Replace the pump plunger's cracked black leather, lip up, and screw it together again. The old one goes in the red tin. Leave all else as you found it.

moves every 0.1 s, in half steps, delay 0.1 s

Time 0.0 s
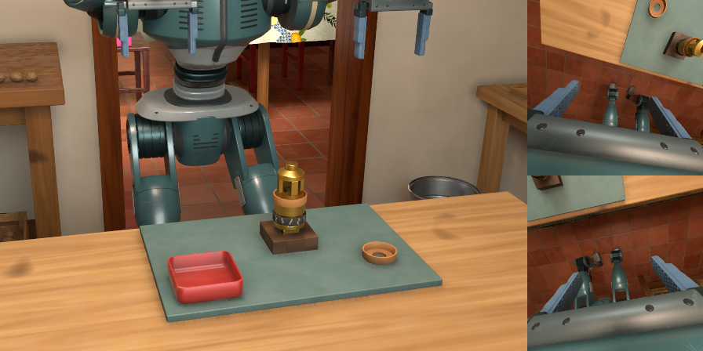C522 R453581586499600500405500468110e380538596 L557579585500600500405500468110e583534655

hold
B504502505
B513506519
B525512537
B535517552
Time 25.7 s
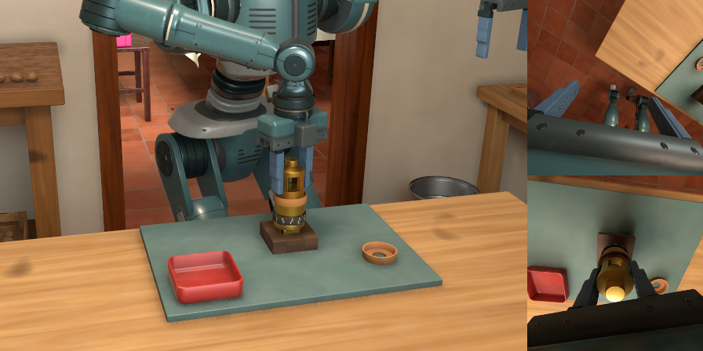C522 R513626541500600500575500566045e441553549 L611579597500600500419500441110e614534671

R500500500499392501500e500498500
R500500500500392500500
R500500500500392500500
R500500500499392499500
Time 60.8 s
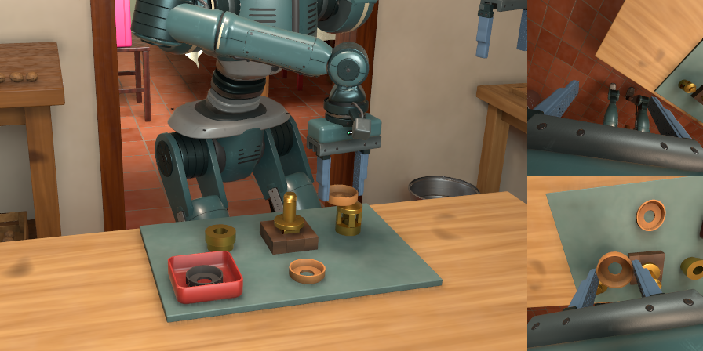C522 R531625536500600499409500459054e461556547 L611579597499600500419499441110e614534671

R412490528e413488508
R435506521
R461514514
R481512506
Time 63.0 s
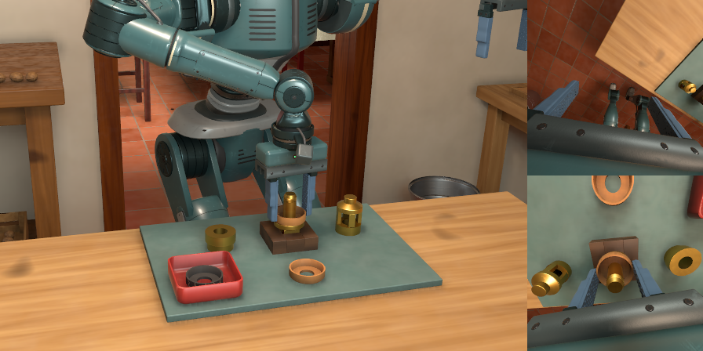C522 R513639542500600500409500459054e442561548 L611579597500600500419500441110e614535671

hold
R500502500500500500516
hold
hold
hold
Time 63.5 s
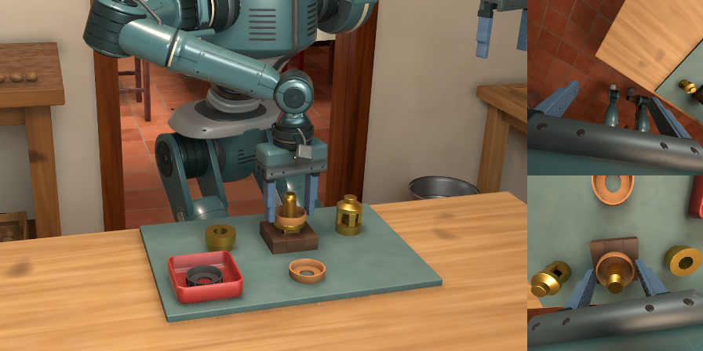C522 R513639541500600500409500459067e442561548 L611579597500600500419500441110e614535671

R500488500
R500468500
R497444500
R493424498e483462508
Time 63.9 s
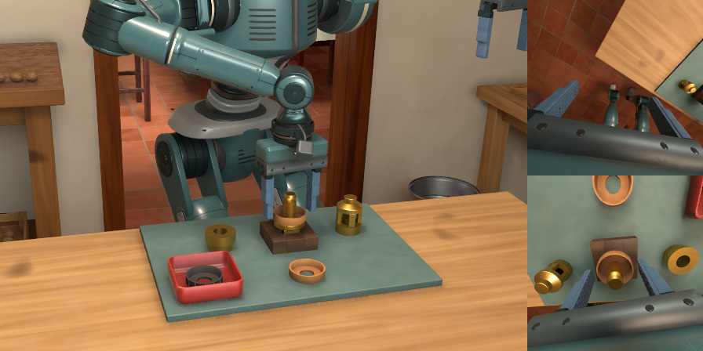C522 R513636541500600500409500459070e441560548 L611579597500600500419500441110e614535671

R469432493e463470512
R429466484e431494519
R399502478
R392524476
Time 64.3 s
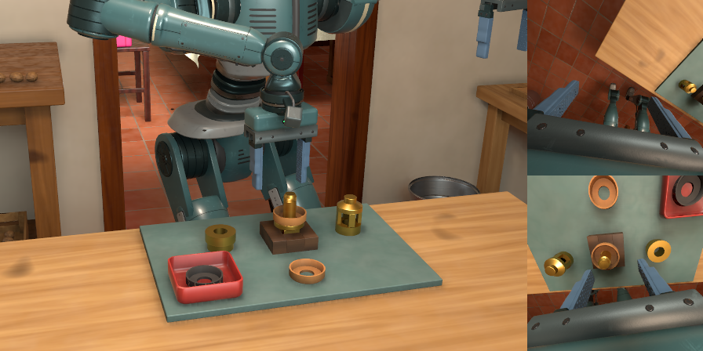C522 R506624540500600500409500459070e432555551 L611579597499600500419499441110e614535671

R409542480
R434558484
R462562491
R485552495
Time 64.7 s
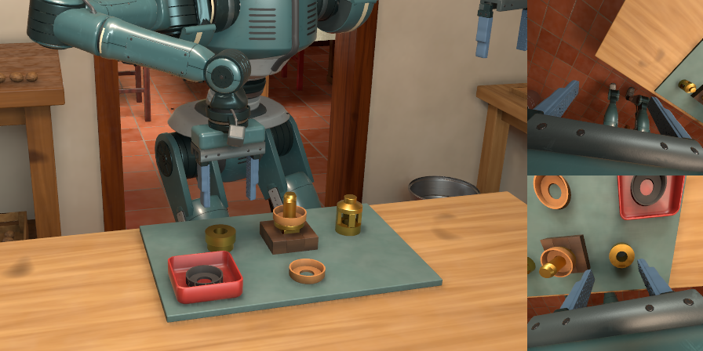C522 R486632535500600500409500459070e416561557 L611579597500600500419499441110e614534671

R497534500
R500514500
hold
hold
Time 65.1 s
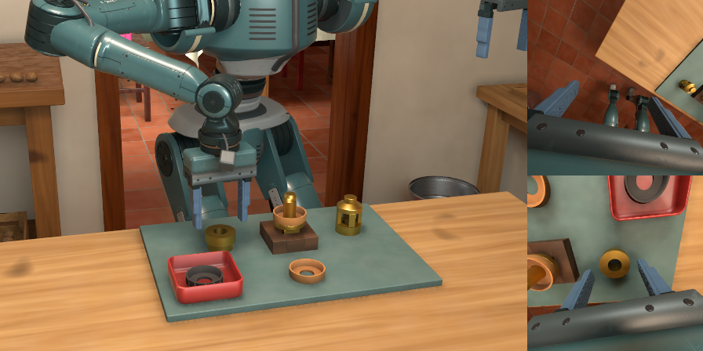C522 R484640535500600500409500459070e416563557 L611579597500600500419500441110e614534671

R501520499
R501540499
R501538499
R501522499
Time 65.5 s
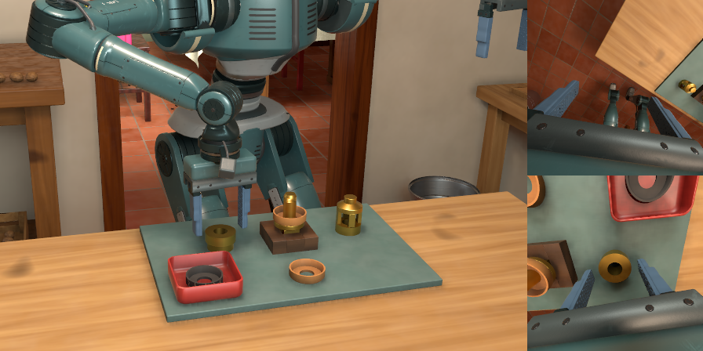C522 R484644535500600500409500459070e417564556 L611579597500600500419500441110e614534671

R500510500
hold
hold
R500500500500500500470
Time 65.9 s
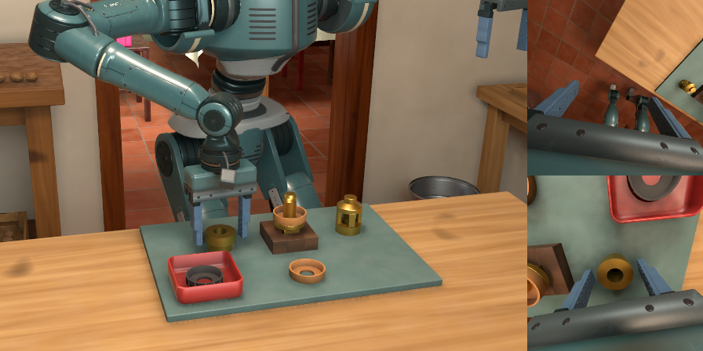C522 R484647535500600500409500459070e418565556 L611579597500600500419500441110e614534671

hold
hold
hold
hold
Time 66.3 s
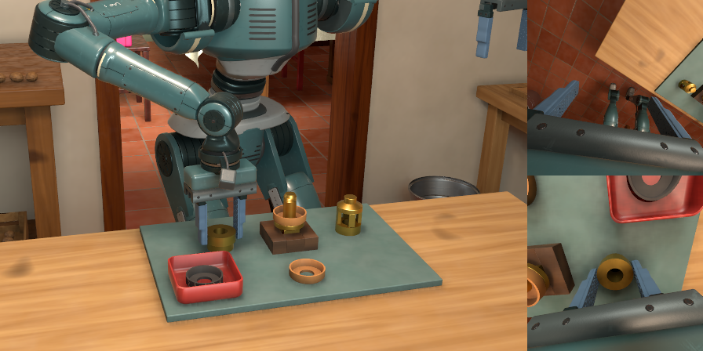C522 R484647535500600500409500459052e418565556 L611579597500600500419500441110e614534671

hold
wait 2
R500480500e497486503
R501458501
R508432503
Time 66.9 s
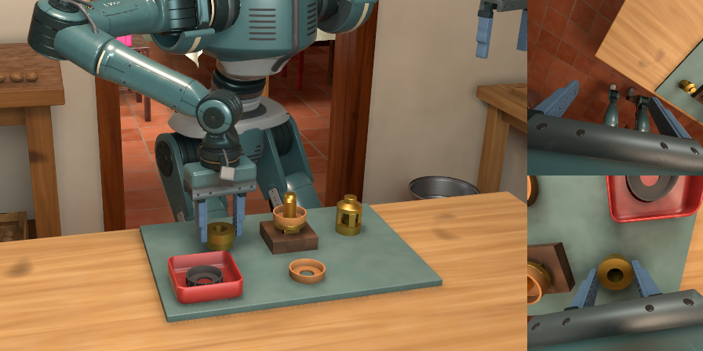C522 R484645535500600500409500459051e417564556 L611579597500600500419500441110e614534671

R515416505
R534410507
R550416511
R570430515
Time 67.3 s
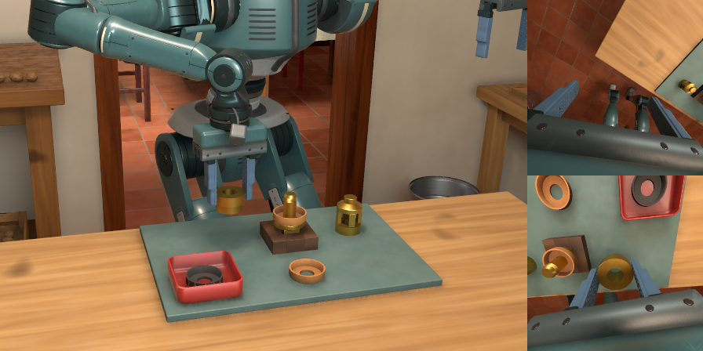C522 R489628536500600500409500459051e417560556 L611579597500600500419500441110e614534671

R584450519e571466474
R587476521e575472476
R580496520e573484480
R557512513
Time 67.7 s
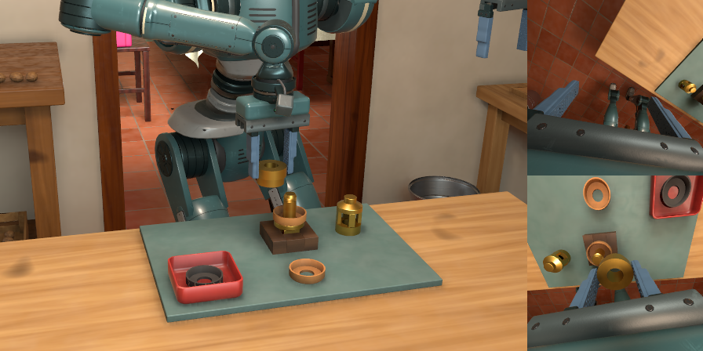C522 R507619540500600500409500459051e431553551 L611579597500600500419500441110e614534671

R532520506
R513514502
hold
hold
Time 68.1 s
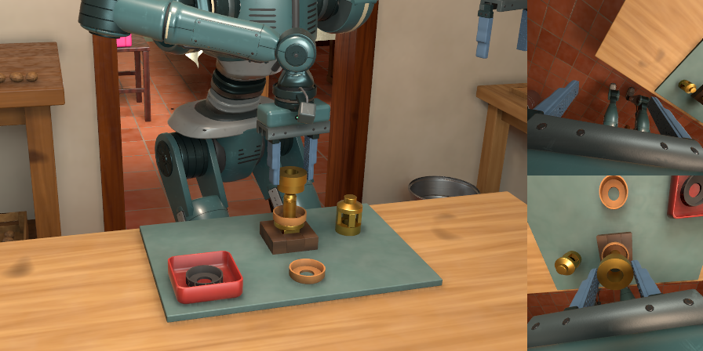C522 R513623541500600500409500459051e440554549 L611579597500600500419500441110e614534671

R499502501
R499508501
R499512501
R500514500
R500524500
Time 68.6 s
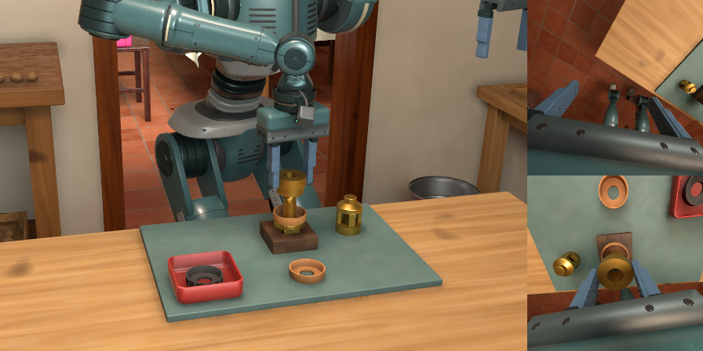C522 R513624541500600500409500459051e440554549 L611579597500600500419500441110e614534671

R500532500
R500530500
R501524501500504500500
R500514500500516500500
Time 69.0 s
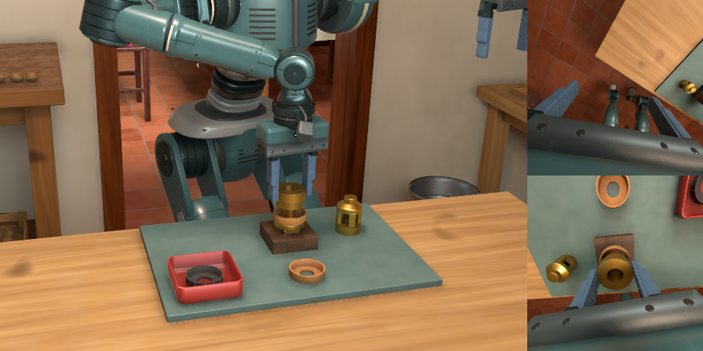C522 R513631541500600500409500459051e441557548 L611579597500600500419500441110e614534671

R500508500500530500500
R500506500500538500500
R500506500500540500500
R500504500500540500500e503496500
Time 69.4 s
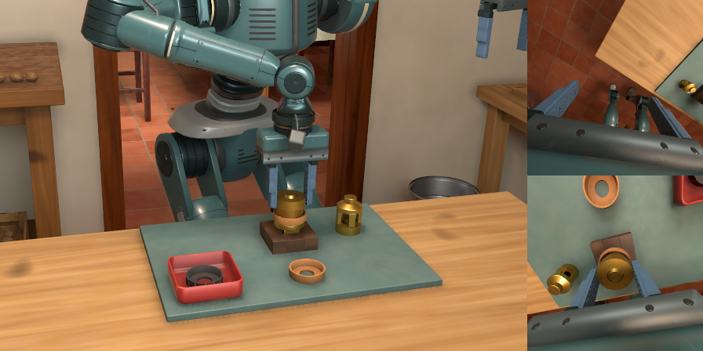C522 R513634541500600500403500477051e441558548 L611579597500600500419500441110e614534671

R500504500500538500500
R500504500500538500500
R499506501500536500500
R500502500500522500500
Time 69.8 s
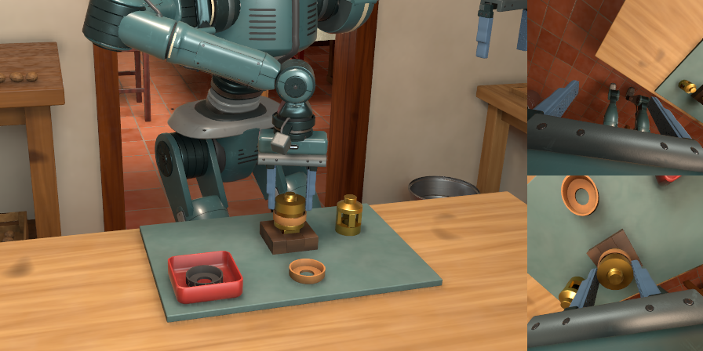C522 R513635541499600500400499507051e442558548 L611579597500600500419500441110e614534671

hold
hold
R499498501499500499500
hold
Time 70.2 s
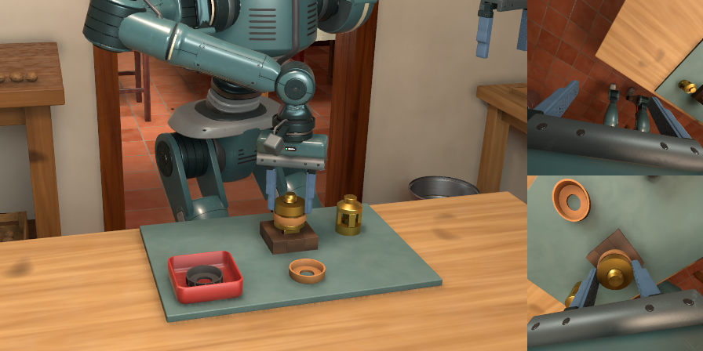C522 R513636541499600500401499517051e442559548 L611579597500600500419500441110e614534671

hold
R500500500500500500519
hold
hold
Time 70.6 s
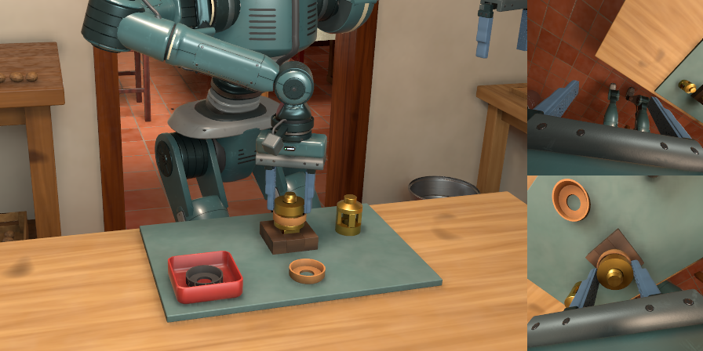C522 R513636541500600500401500517054e441559548 L611579597500600500419500441110e614534671

R500500500
R500496500
R500480500
R500460500
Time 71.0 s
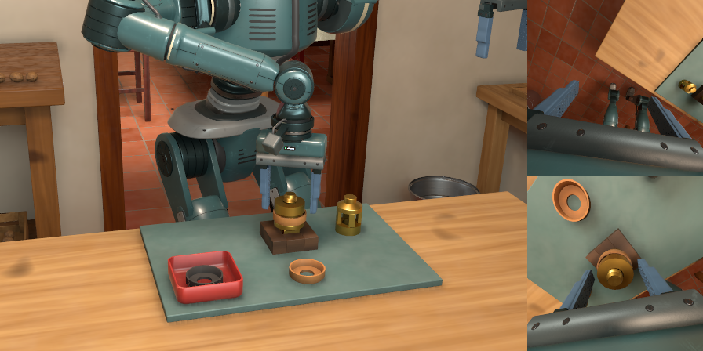C522 R513635541500600500401500517070e441558548 L611579597500600500419500441110e614534671

R502438493
R505430482
R511466450e516484499
R520514420e537504493
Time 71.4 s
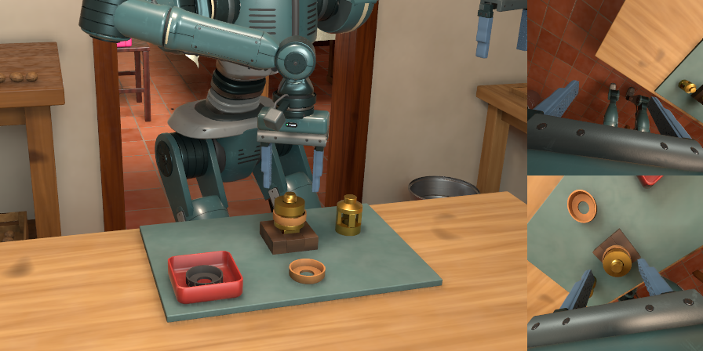C522 R513624539500600499401500517070e440555549 L611579597500600500419500441110e614534671

R520548412e547524490
R518562419e550534490
R516566429e547538493
R514566441e544536495
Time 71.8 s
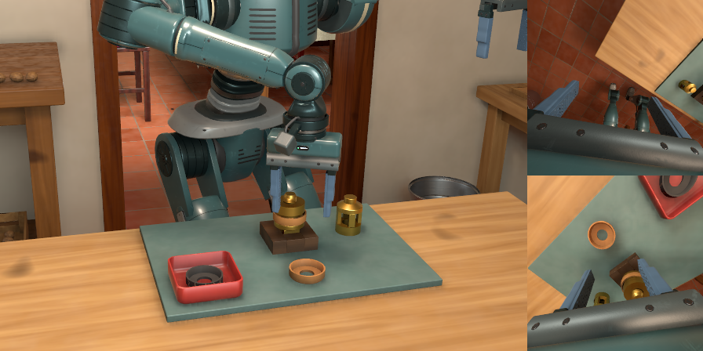C522 R517631522500600500401500517070e449558547 L611579597500600500419500441110e614534671

R508554461
R504540478
R502522490
hold
